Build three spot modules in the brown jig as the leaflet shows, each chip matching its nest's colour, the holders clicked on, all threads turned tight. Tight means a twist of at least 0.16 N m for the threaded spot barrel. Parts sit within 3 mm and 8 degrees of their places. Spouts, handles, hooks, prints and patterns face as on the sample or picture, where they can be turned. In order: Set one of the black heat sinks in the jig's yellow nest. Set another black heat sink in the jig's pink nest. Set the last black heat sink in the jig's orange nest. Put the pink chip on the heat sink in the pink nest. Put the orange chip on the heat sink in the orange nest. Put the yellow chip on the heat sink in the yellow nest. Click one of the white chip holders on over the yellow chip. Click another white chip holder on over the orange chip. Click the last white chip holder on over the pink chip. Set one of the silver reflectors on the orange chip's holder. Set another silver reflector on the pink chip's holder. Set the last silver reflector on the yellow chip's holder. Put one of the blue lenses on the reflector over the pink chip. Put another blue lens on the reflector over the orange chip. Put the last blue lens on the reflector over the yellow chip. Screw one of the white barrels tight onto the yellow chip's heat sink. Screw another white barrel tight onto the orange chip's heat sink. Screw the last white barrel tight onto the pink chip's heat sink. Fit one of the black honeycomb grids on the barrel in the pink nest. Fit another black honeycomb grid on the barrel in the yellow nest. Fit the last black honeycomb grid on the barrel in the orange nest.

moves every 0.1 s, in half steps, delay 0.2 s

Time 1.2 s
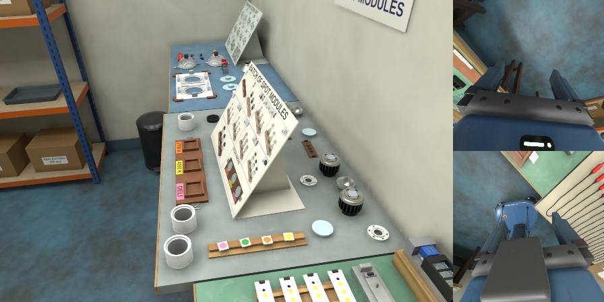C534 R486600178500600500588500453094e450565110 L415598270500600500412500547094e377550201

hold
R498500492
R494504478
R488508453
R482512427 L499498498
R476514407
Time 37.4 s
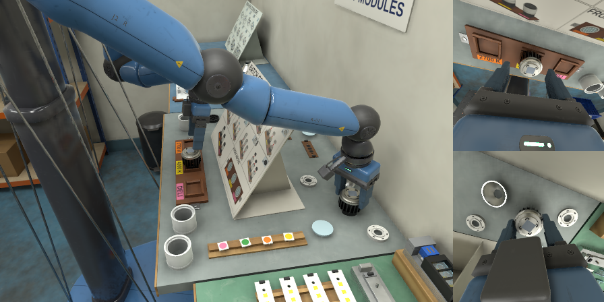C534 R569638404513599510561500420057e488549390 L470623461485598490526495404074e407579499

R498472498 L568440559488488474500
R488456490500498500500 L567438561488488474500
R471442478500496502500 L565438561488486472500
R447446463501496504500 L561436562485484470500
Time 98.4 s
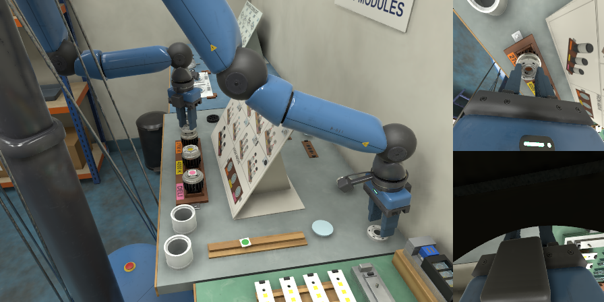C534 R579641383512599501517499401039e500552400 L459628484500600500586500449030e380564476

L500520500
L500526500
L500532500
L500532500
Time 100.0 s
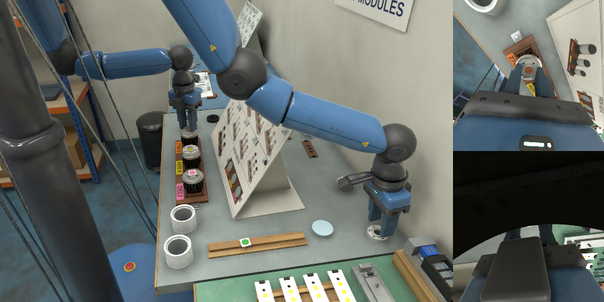C534 R579641383512599501517499401039e500552400 L459629484500600500586500449030e380564476

R497518500 L500504500500500500509
R499516499
R500510500
hold
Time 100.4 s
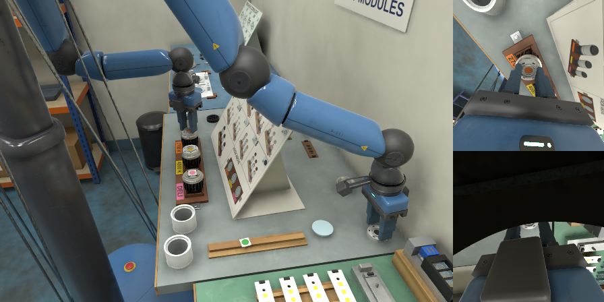C534 R579645383512599501517499401039e502551399 L459630484500600500586500449041e380564476

hold
R500500500501500499482
hold
R500500500500500500500
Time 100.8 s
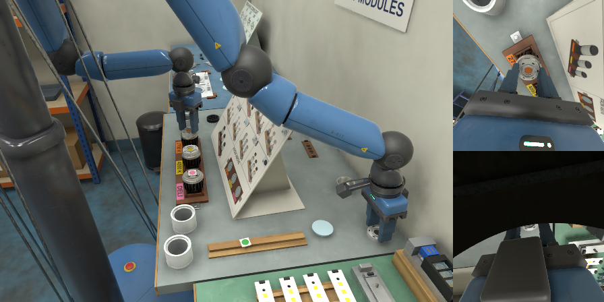C534 R579645383512599502517500401039e503551399 L460630484500600500586500449039e380564476

hold
R500498500
hold
L500498500
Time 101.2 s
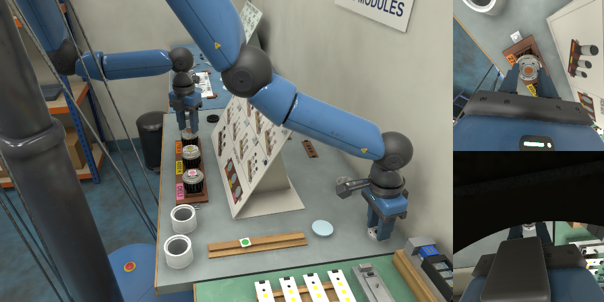C534 R579645383512599502517500401030e503551399 L459630484500600500586500449039e380564476

R500500500500500500491 L499490499
L497476500
L488462505
R500498500 L477456513
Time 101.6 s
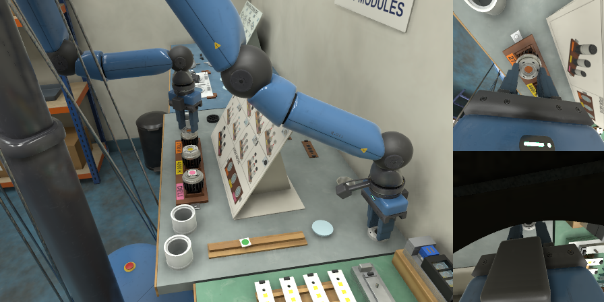C534 R579645383512599502517500401029e503551399 L459627484500600500586500449039e380564476

R500488500 L454464523
R497476500 L430478533
R490466507500496500500 L416492538
R482460516499492499500 L413498541
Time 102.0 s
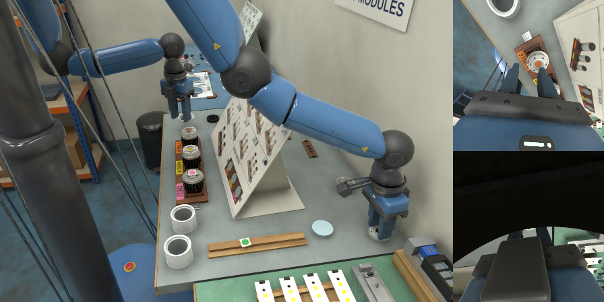C534 R579643383512599502517500401029e501552400 L450620489500600500586500449039e371565475

R472446528497486497500 L413502541
R461434538496480496500 L416504538
R455426543497476494500 L428504533
R455422546497478494500 L442502528
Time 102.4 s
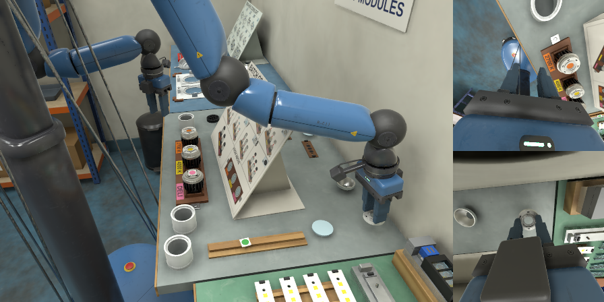C534 R573631389514599501527497404029e488559404 L431620497500600499586500449039e356563470

R457420547495480494500 L461500519
R455422549495482494500 L477500510
R454424550496486493500 L490500507
R455424552496490493500
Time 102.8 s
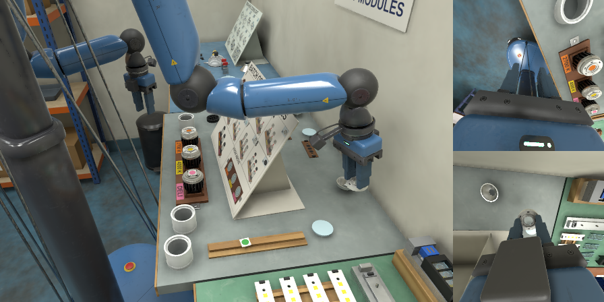C534 R563613399520598500541492409029e473563409 L421620502500600500586500449039e350562465

R455426552496496493500
R455428554498500491500
R453428556499504490500
R452430557499508490500
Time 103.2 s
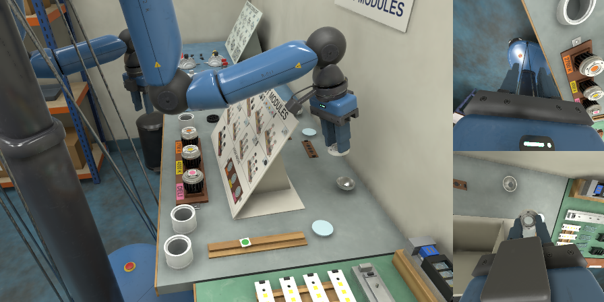C534 R553597410526596498544486411029e461564411 L421620502500600500586500449039e350562465

R450432558498510489500
R449436560499512487500
R445442561501514489500
R436452560503516492500
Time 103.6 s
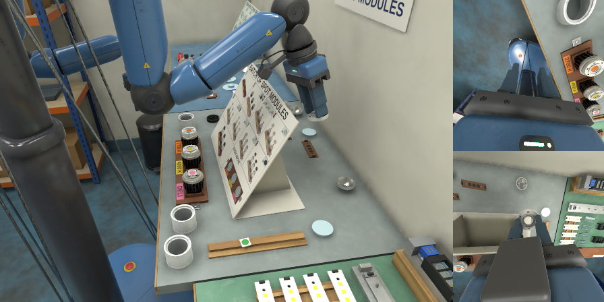C534 R542581423535594494536481408029e453565410 L421620502500600500586500449039e350562465

R425472557503518494500
R417494551504516499500
R414520542507514505500 L499500499
R415546531507512510500
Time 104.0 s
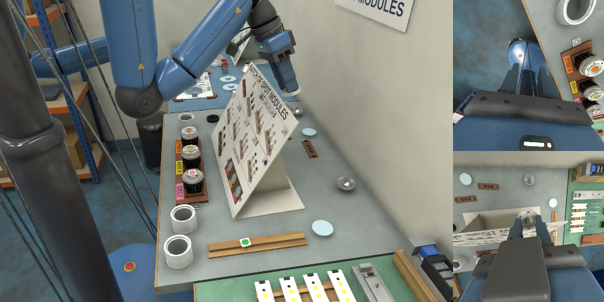C534 R525575435538592491523481404029e446564405 L421620502500600500586500449039e350562465

R421566523506510516500
R427580518506506522500
R434588511507504523500
R439590504507504523500
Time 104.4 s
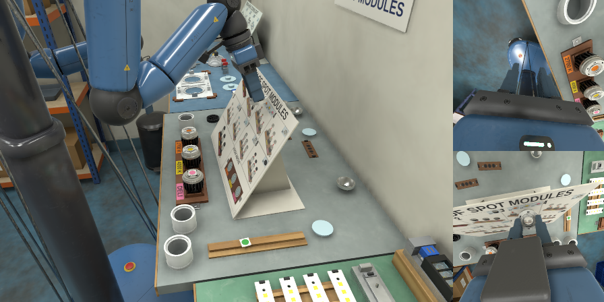C534 R508588440528596493517488402029e438561394 L420620502500600500586500449039e350562465

R442590501507502526500
R446586503506500524500 L500500500
R456576502506502519500
R463560501506502516500
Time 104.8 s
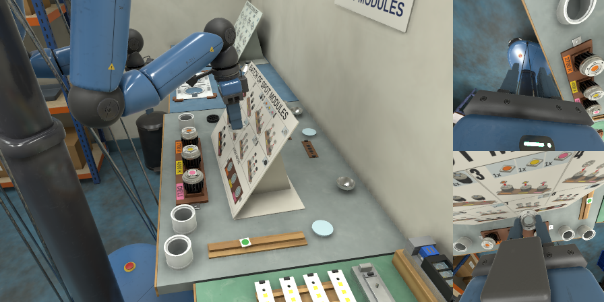C534 R495608441510599497517495402029e432558388 L420620502500600500586500449039e350562465

R475540499504500513500
R486524499501500507500
R493512501
hold
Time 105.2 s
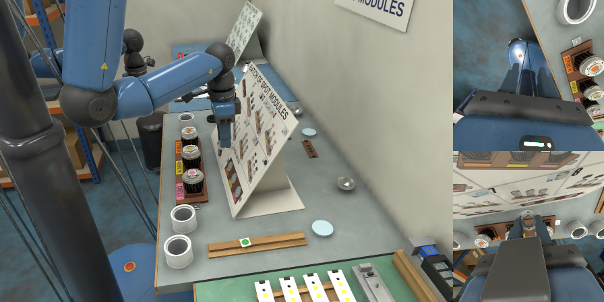C534 R489618441500600499517499401029e430558387 L421620502500600500586500449039e350562465

hold
hold
B500500498
B501501492
B501502482
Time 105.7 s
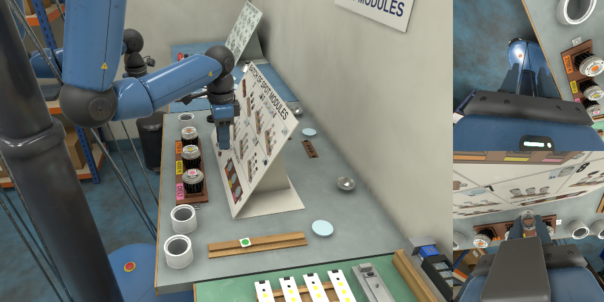C534 R489618441500600500516499401029e430557387 L421620502500600500586500449039e350562465

B502504473
B503505464
B504506456
B504506448
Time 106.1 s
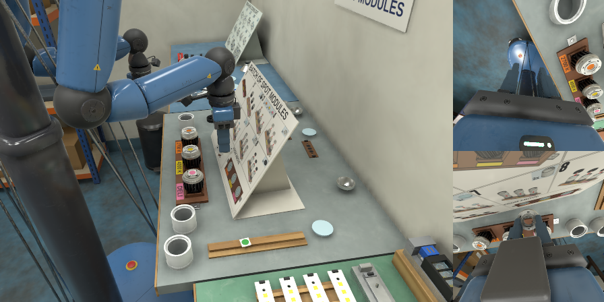C534 R489618436500600500509500400029e426557386 L426620502500600500582500442039e353562470

B504507442
B505507436
B506508430
B506509426
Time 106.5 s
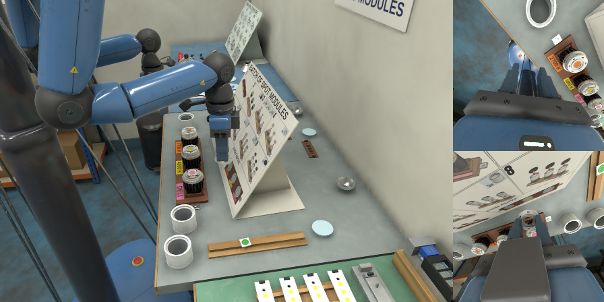C534 R488618424500600499491499400029e418557386 L438620500500600500570500429039e360562481

B506510423
B506509422
B506509421
B506509421
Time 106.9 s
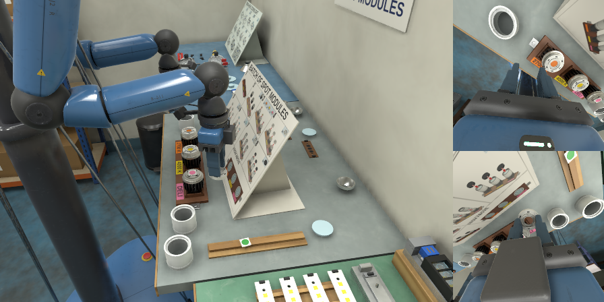C534 R483618408500600499468499405029e406557388 L452620494500600500552500414039e373562494

B506510422
B506509424
B506509428
B506508433
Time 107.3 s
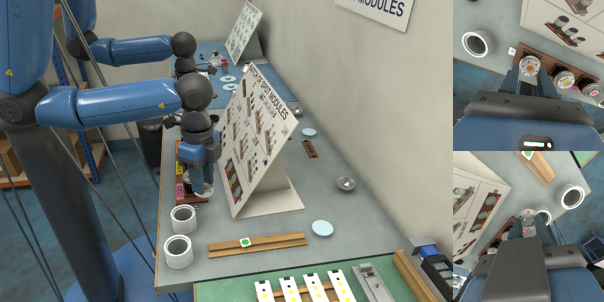C534 R475618393500600500446500416029e395557392 L465620484500600500530500404039e388562504

B505507439
B504506445
B503506452
B503505460
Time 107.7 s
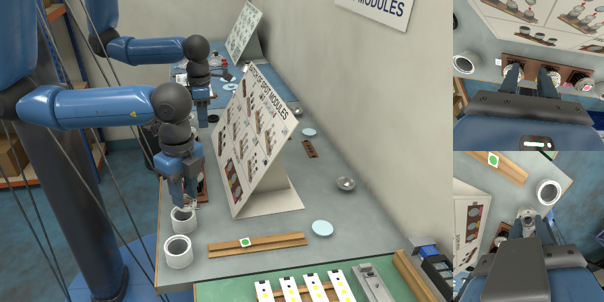C534 R466618383500600499431499428029e387557398 L474620474500600500511500401039e402562508

B503504468
B502503477
B501502486
hold
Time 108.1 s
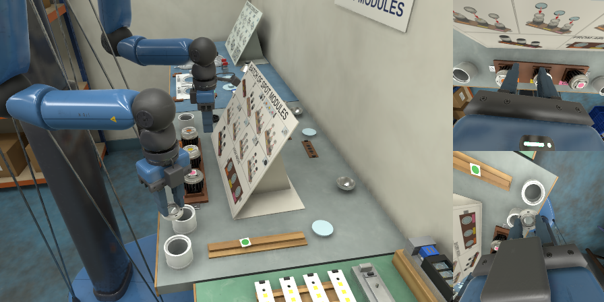C534 R460618379500600499424500435029e384557401 L478620469500600500500500400039e410562510

hold
L500496500500500500525 B500500500
R500500510 L502486502500498500500
R503498522 L508472507500494498500
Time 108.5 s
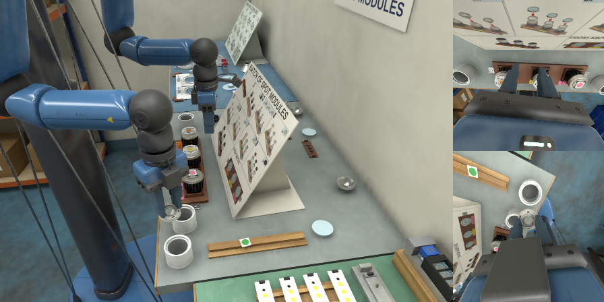C534 R460618378500600499423499436029e383557402 L478620468500600500499500400039e410562510

R507498542 L518452519499486494500
R510498557502500500500 L531434532496478491500
R511496569 L542424544495470487500
R513496579502502502500 L547422549495464485500
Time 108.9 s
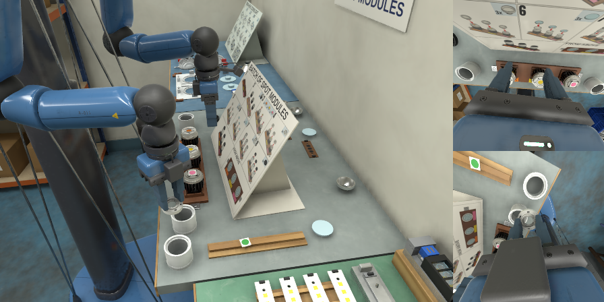C534 R461618387500600499423499436029e382557395 L482610472504600499510498400064e409562509

R514496583 L552424552493462485500
R514498585504502501500 L555426556491462486500
R514500585 L558428559491462486500
R515502583504502501500 L560436563491462488500
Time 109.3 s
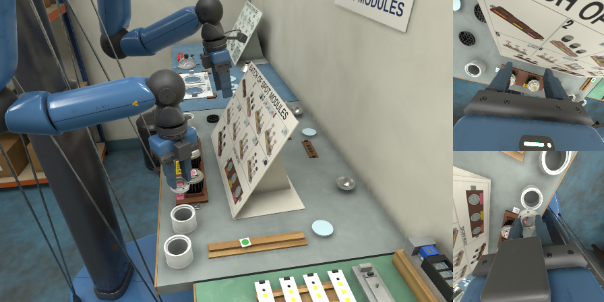C534 R464617405499600500422499437029e387559383 L493593484516599495537489408064e411563503

R512508577 L563446566489462488500
R510514567504500501500 L566460572490464490500
R508520549 L568480578492470493500
R507522533502500502500 L566502580495474497500
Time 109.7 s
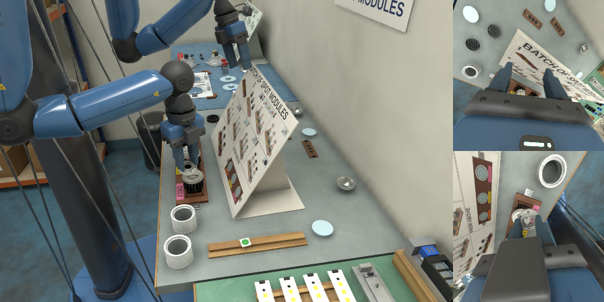C534 R466619422499600502422500438029e398562381 L507581499526596493560478423064e423564498

R504520518 L562526579498480502500
R501514506 L557544574501484506500
R500508502 L551558569506490507500
L547568566506496507500
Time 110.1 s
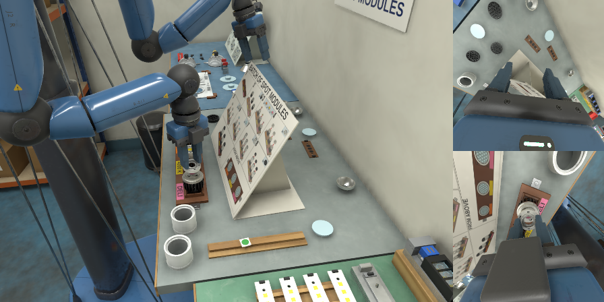C534 R467623426498600503422500438029e401563381 L521585516526596495572477435064e436564501

L544574562506498509500
L542576561508498509500
L542578561508500509500
L541578559508500509500
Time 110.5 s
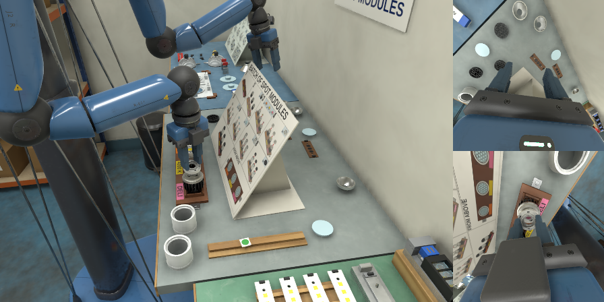C534 R467624427498600503422501438029e401563381 L531601531520598500575484436064e446563505

L541580557508500509500
L539582557508500509500
L538582555508500507500
L536580552508502507500
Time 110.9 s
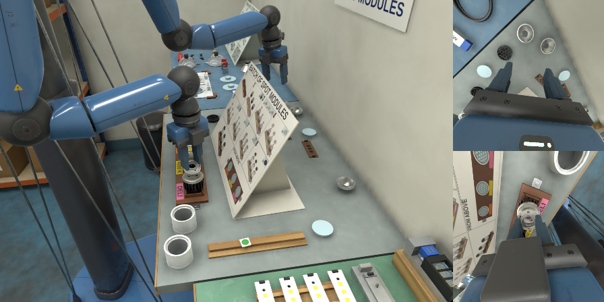C534 R467624427498600503422500438029e401563381 L540618544513599504576493436064e459559511

L530576543507502505500
L523566532507502505500
L514548517
L505530505
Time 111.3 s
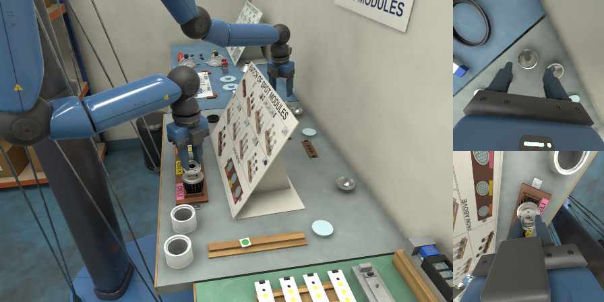C534 R467624427498600503422500438029e401563381 L547635555508599509576499435064e473551518

L500516500
L500504498
hold
hold
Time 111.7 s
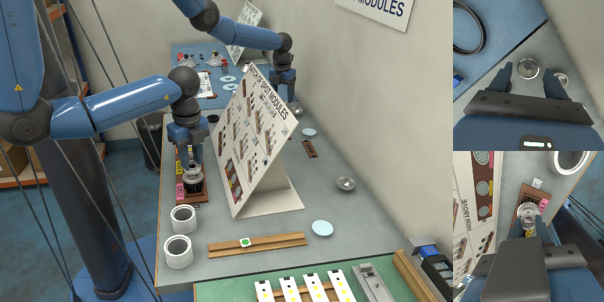C534 R467624427498600503422500438029e401563381 L548639556508599510576500435064e476548520

hold
R500500500496510499500
R498502500491522496500
R498506502486534493500
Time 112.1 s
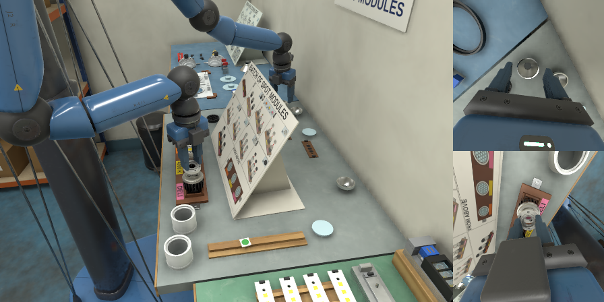C534 R467624426498600502420500440029e401563381 L548639555508599510576500435064e476548520

R498510502482542492500
R498514502484536491500
R498518502491524494500
R498520502495512497500
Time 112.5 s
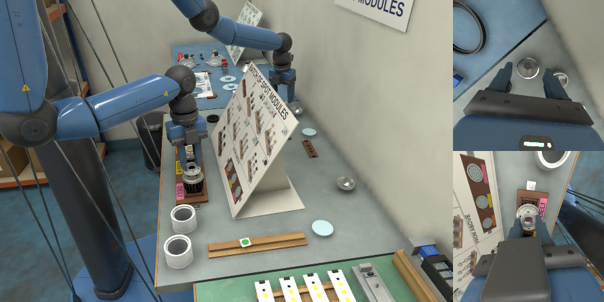C534 R467626427503599490407499464029e405563381 L548639555508599510576500435064e476548520

R500518500
R500518500
R500522500
R500528500
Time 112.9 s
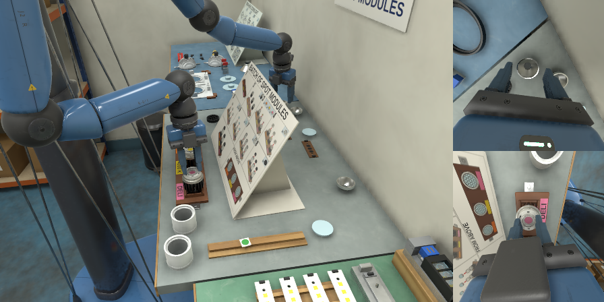C534 R467629427504599487405500469029e406563381 L548639555508599510576500435064e476548520

R500532498
R500534498
R500532498
R500518498
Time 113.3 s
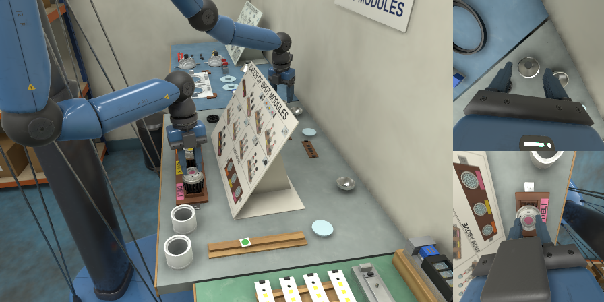C534 R467630427505599487405500469029e406563382 L547639555509599510576500435064e476548520

R500504498
R500496498
R500492498500500500500
R498490500
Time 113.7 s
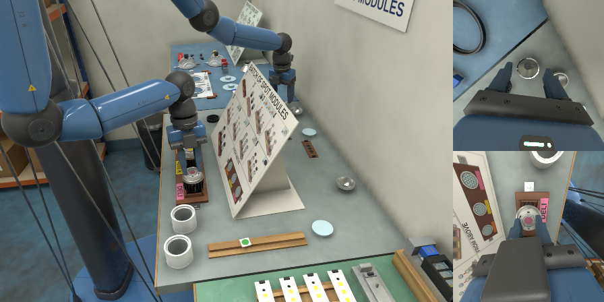C534 R467630427504599488405500469029e405563381 L548639555508599510576500435064e476549520

R498494500
hold
hold
hold
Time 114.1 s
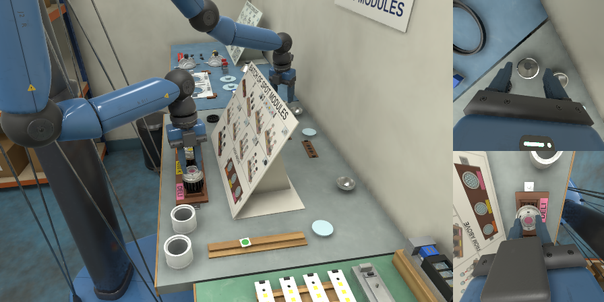C534 R467629427504599488405500469029e405563381 L548639555508599510576500435064e476548520

R500504500 L498512500
R500510500500500500510 L496522499
L496524499498500502500
L500520500
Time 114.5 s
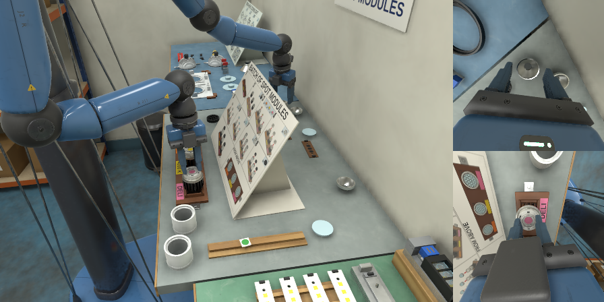C534 R467630427504599488405500469029e405563381 L547641555508599510576500435064e477548520

L502512500
L500504500
R500500500
L500500500500500500480
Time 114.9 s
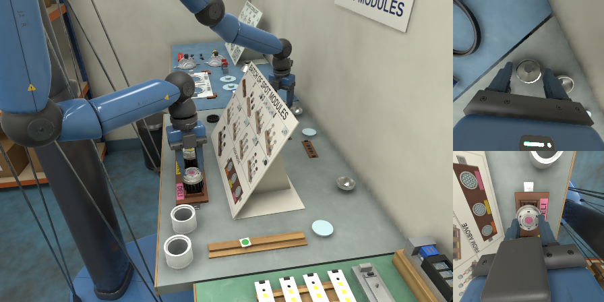C534 R467630427504599488405500469040e405563381 L547644555507599509576500435064e481545522

L500500500
hold
hold
hold
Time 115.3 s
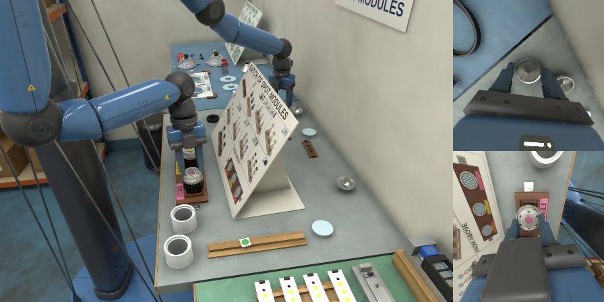C534 R467630427504599488405500469039e405563381 L547644555507599509576500435048e481544522

hold
R500498500
R500490500
R500478498
R497462495
R493454485504500501500 L500498500
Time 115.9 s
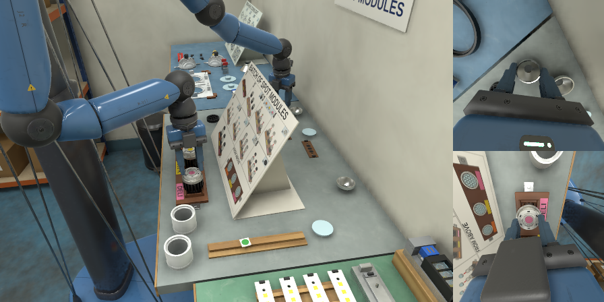C534 R467628427504599488405500469039e405563381 L547644555507599509576500435048e481544522

R482462463509500502500 L500488500
R471478441511500504500 L500474500
R462492428511500504500 L495452495
R461502424509500504500 L487432488498500500500
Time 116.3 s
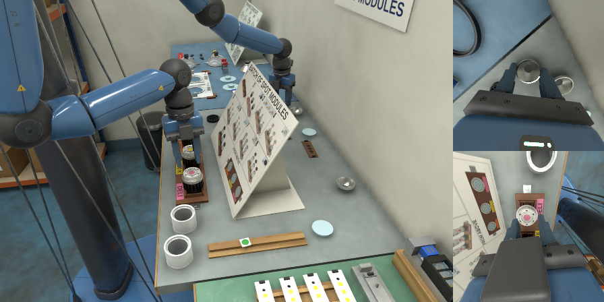C534 R464620421503600493405500469039e396561377 L548643555507599509576500435048e478547521

R467506431507500503500 L472426473495498503500
R474504444 L459428460493498506500
R482502463502500500500 L449436452493500508500
R489502478 L444444447493500508500
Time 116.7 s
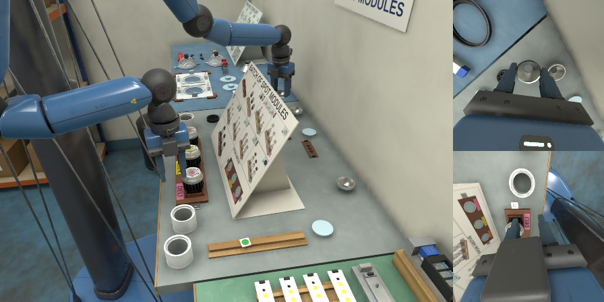C534 R456620406500600500405500469039e380556379 L543628551506600507577499436048e466555515

R496502491 L443448443493500506500
L443450443493500506500
L450456449
L461464459497500505500
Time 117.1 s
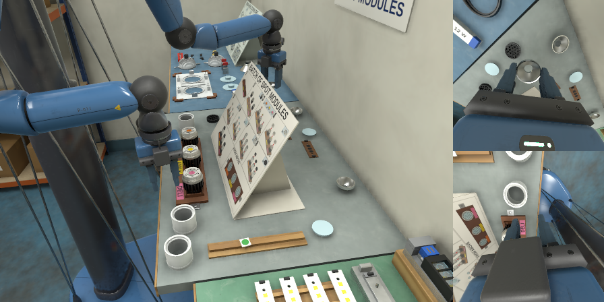C534 R454620402501600500405501469039e377555381 L531615539503600502577499436048e454561508

L472476473
L483488485
L492494493
hold
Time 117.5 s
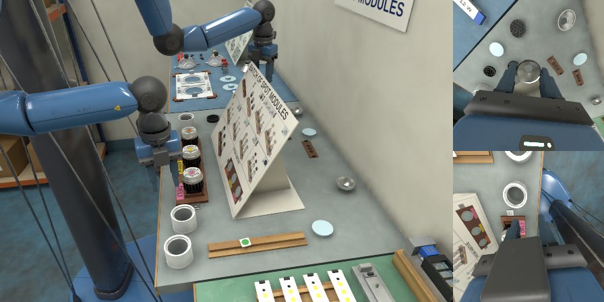C534 R454620402501600500405501469039e377555381 L523608532500600500577500436048e448562506

hold
hold
B499499506
B498499517
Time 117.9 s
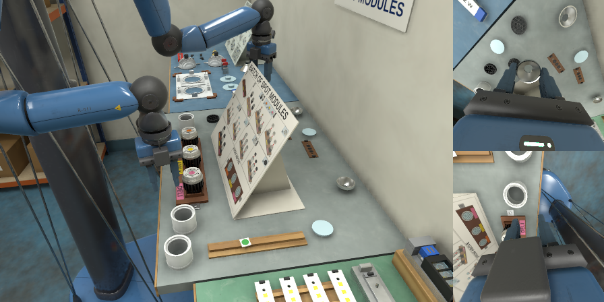C534 R454620402500600500405500469039e377555381 L523608531500600500577500436048e448562505

L500500500 B498498529
B497496539
B495495549
B494495558
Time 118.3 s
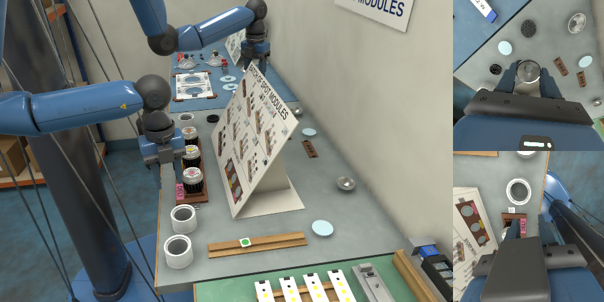C534 R457620405500600500408500461039e382555378 L515608540500600500582500442048e442562508

B494494565
B494493570
B494493574
B494494576
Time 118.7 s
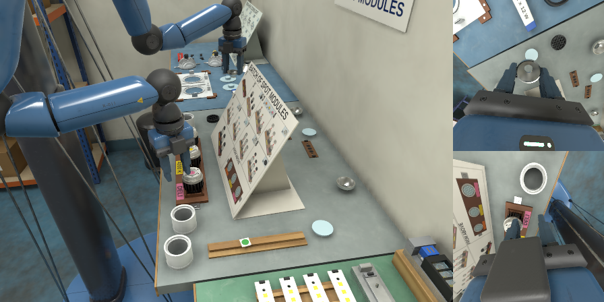C534 R461620414500600500417501444039e393555373 L491608557500600500591500459048e427562512

B494494575
B493493573
B493493569
B494494563
